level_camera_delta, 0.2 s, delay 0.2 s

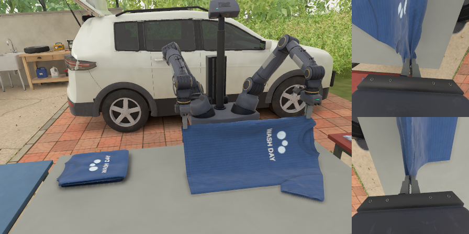R 20 515 1143, 0 100 0, 10 0 -100, 4. L 656 515 1201, 0 100 0, -10 0 100, 4. Base. Camera 747, -2 38 93, 100 5 0

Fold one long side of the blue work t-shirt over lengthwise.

R499438507499500500496 L499439507499500500496 B500500500
